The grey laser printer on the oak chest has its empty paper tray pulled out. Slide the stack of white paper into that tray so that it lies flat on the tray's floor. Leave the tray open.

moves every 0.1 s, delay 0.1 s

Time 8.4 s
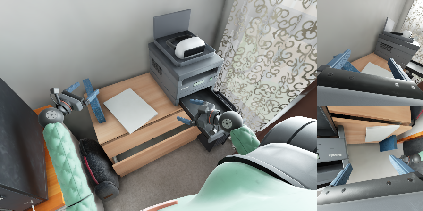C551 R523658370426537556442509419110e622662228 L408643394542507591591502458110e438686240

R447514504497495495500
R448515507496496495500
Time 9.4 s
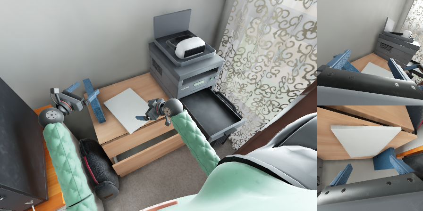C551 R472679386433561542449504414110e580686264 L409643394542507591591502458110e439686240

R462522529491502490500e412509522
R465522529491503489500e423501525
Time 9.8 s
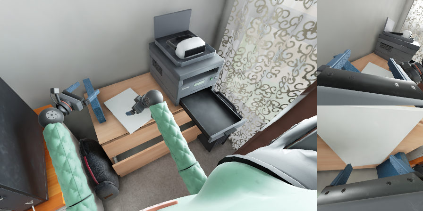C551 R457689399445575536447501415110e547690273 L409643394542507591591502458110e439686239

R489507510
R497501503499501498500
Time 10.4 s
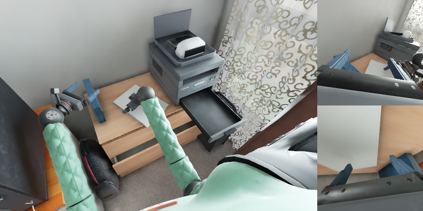C551 R452692403450580533445500416110e535688279 L409643393542507591591502458110e440686239

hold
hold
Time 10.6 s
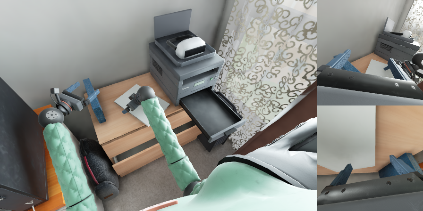C551 R452692403450580533445500416110e536688279 L409643393542507591591502458110e440686239

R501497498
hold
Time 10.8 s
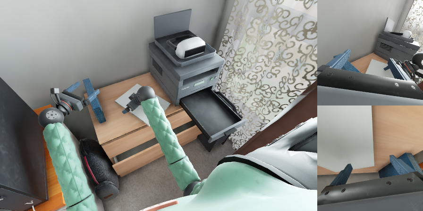C551 R453692403450580533445500416110e536688279 L409643393542507591591502458110e440686239

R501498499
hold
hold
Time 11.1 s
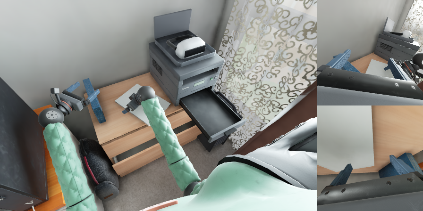C551 R453692403450580533445500416110e536688279 L409643393542507591591502458110e440686239

R507501505
R515503511
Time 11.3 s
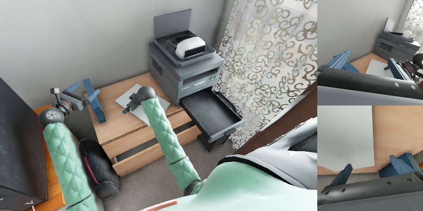C551 R453692403450580533445500416110e536688279 L409643393542507591591502458110e440686239

R521505516500500501500
R523506518e512499514
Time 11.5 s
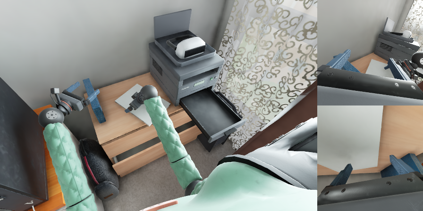C551 R456693406450580533445500416110e537688281 L409643393542507591591502458110e440686239

R524506519e513498516
R524506519e512498515
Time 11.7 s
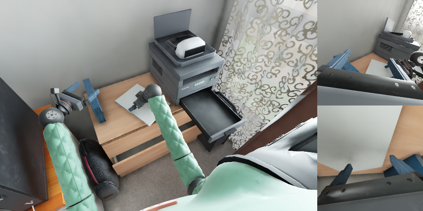C551 R462695411449580533445500416110e540688283 L409643393542507591591502458110e439686239

R519508515e509498511
R514510511e507499509
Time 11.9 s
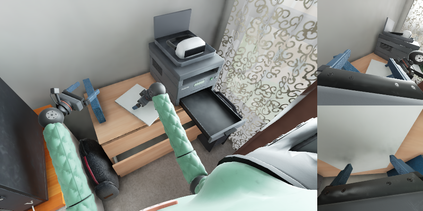C551 R467697415449580533445500416110e543688285 L409643393542507591591502458110e439686239

R508511506
R504511501500501500500
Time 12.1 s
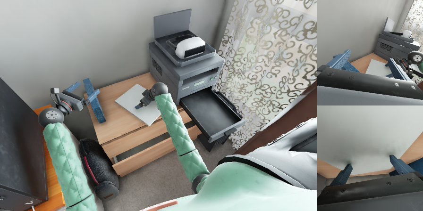C551 R469699417449580533445500416110e545688286 L409643393542507591591502458110e439686239

R505509494499503500500
R508510486499506499500
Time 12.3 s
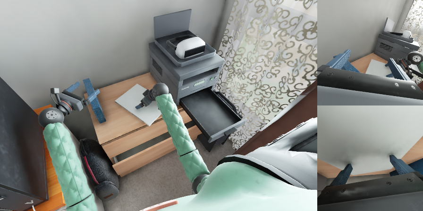C551 R470699418449579534445500417110e545688287 L409643394542507591591502458110e439686240

R512510475499510499500
R515509468498513498500e483505454
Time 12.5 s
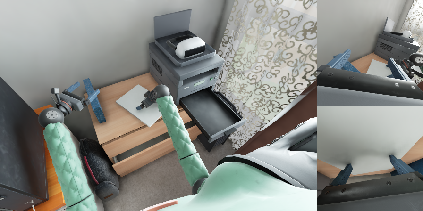C551 R471699416449578536442500419110e545688283 L409643394542507591591502458110e439686240

R517510465498514498500e470503446
R516510466498513498500
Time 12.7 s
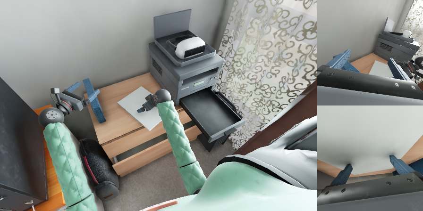C551 R475699408454578542433500426110e542690274 L409643394542507591591502458110e439686240

R513510471498511498500
R510510479498508498500
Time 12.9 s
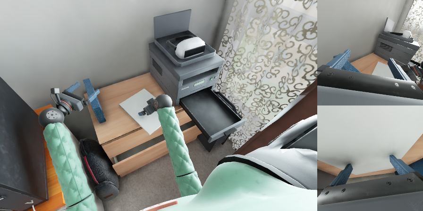C551 R478699403457578546427500432110e537690263 L409643394542507591591502458110e439686240

R506510488
R504510494497502498500
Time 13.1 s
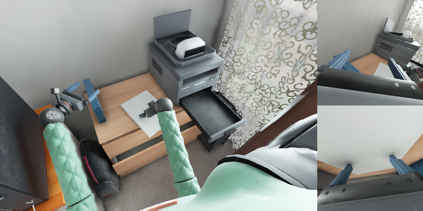C551 R480699400459578548424500435110e535690257 L409643394542507591591502458110e439686240

hold
hold
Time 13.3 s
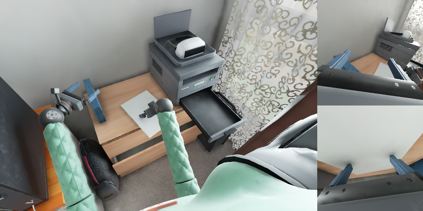C551 R480699399460578548424500435110e535689256 L409643394542507591591502458110e439686240

R502510496
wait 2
R502498496
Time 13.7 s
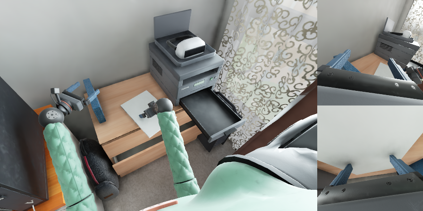C551 R480699399460578548424500436110e535689256 L409643394542507591591502458110e439686240

R503487495498500498497e499500505
R506475493504498497500e507501502
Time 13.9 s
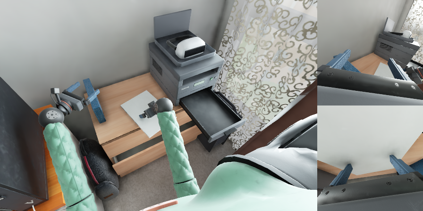C551 R480699398461579547424500436110e534689256 L409643394542507591591502458110e439686240

R511470489509496496491e518501494
R515478484513494494500
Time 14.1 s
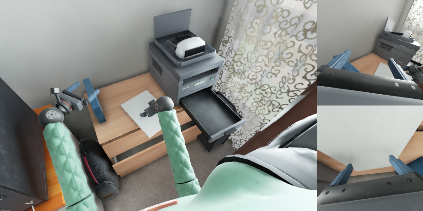C551 R482693396461578549425505434101e536689255 L409643394542507591591502458110e439685239

R516487482515492493495
R517494482516492493500
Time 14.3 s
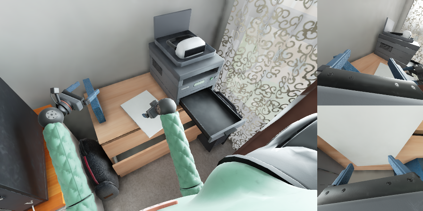C551 R485689393463575555429515432096e542690252 L409643394542507591591502458110e439686240

R517495482517492493495e542495473
R517495482516492493500e544493475
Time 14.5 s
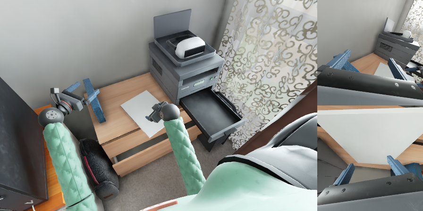C551 R488688391463571560433524430096e549689246 L409643394542507591591502458110e439686240

R517494481516492494494e543492476
R516494481516492494500e542490476
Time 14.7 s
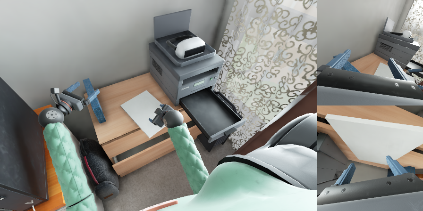C551 R492687386463564567440539430085e559688240 L409643394542507591591502458110e439686240

R516494481516492493495e543488478
R516494482517492493500e543486479
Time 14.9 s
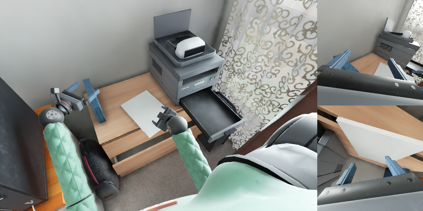C551 R496686382461557572446550432080e568686234 L409643394542507591591502458110e439686240

R516495482516492494495e543485480
R515496482516492494500e542483482
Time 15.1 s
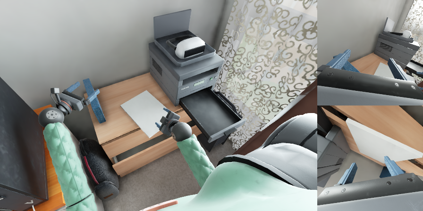C551 R499685378460550577453561436075e578682229 L409643394542507591591502458110e439686240

R514497482517492493496e541482484
R513500484517492493500e537482487
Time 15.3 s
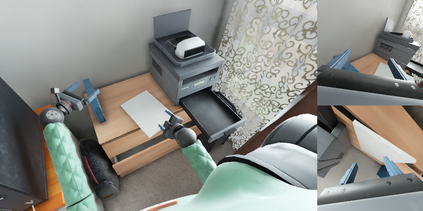C551 R502684375457543580460570441071e587678224 L409643394542507591591502458110e439686240

R511503485516492493497e534482490
R509506487516492493500e530484493
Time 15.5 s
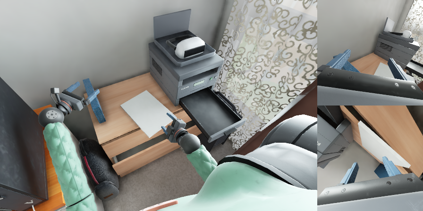C551 R505685372455535582468579448068e595674221 L409643394542507591591502458110e439686240

R508510488516492493497e526486495
R507514489517492493500e522489498
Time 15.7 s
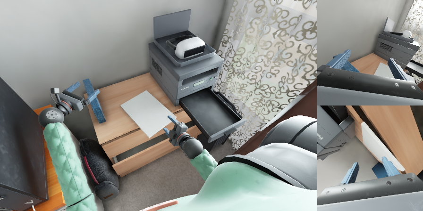C551 R507687369451528583475586456065e602671219 L409643394542507591591502458110e438686240

R506516491517492493500
R504518492516492493500
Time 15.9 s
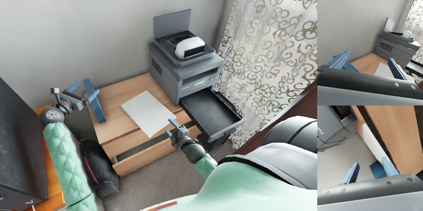C551 R508690367448520583482592466065e606668218 L409643394542507591591502458110e438685241

R502518494516492494496
R500519496516492494500
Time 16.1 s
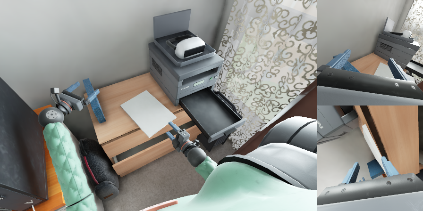C551 R509694366444513582488596476061e609666218 L409643394542507591591502458110e438686241

R497518500516492493500
R492514505513494494500
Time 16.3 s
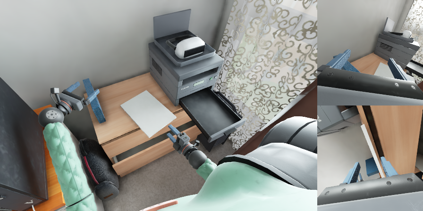C551 R509697365441508580493599485061e610666219 L408643394542507591591502458110e438686241

R490509509510495496500
R493504506
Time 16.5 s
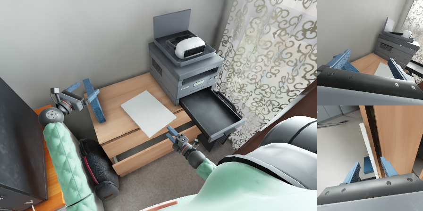C551 R507701367436502577498600497061e610668222 L408643394542507591591502458110e438686240

R497500502502499499500
hold
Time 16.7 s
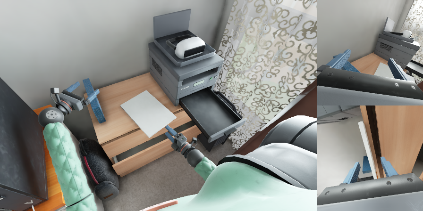C551 R506702368435500576500600499061e609669225 L408643394542507591591502458110e438686240

R500498499
hold
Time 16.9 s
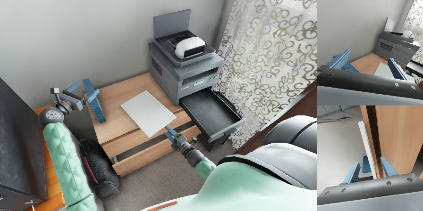C551 R506702368435500576500600500061e609669225 L409643394542507591591502458110e438686240

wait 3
R499498499
hold
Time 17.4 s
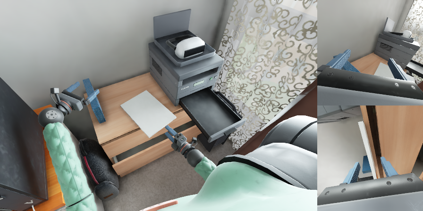C551 R506702368435500576500600500061e609669226 L408643394542507591591502458110e438686240

hold
hold
R493499506500500500494
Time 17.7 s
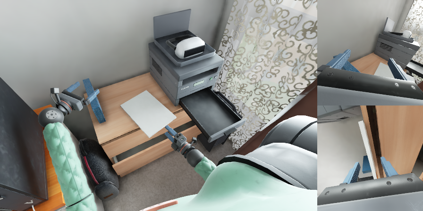C551 R506702368435500576500600500061e609669226 L408643394542507591591502458110e438686240

R486499515500500500486
R481498522
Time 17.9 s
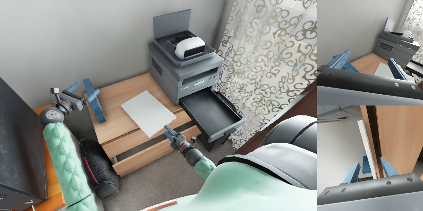C551 R505702369435500576500600500061e609670227 L408643394542507591591502458110e438686241

R478498524500501500483
R480499522
